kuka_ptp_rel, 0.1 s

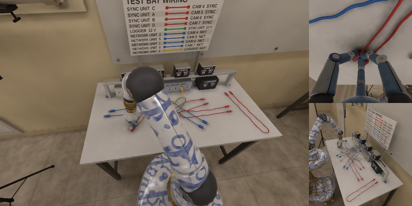R joints -35 38 -11 108 23 38 140, 446 226 814, -7 11 -99, -68 -73 -3, 5, tips 0 -15 146, 5 5 145, -6 6 144. Torso joints 504. Base. Head -8 50. Camera 16 140 1524, 64 -9 -77, -14 -99 0

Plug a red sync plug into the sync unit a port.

GRIP(0.0)
